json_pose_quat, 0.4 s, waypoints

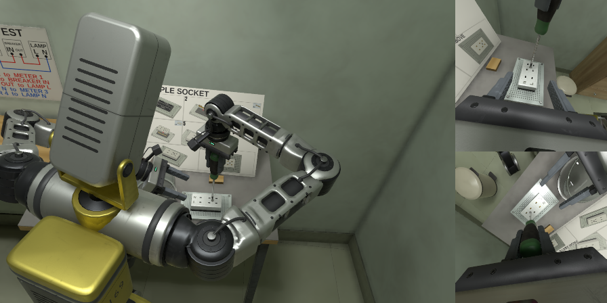R 398 -98 201, 1 0 -100, 21 98 1, 29. L 365 -11 99, 30 -83 -47, -94 -34 0, 72. Base. Camera -283 -329 925, 71 21 -68, 35 -93 8
{"right": {"position": [0.398, -0.098, 0.201], "rotation": [0.006, 0.105, 0.994, 0.002], "gripper": 0.029}, "left": {"position": [0.365, -0.011, 0.099], "rotation": [0.294, 0.702, -0.494, 0.421], "gripper": 0.072}, "base": [0.000, 0.000, 0.000]}

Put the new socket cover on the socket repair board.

{"right": {"rotation": [0.004, -0.373, 0.928, 0.004], "gripper": 0.000}}
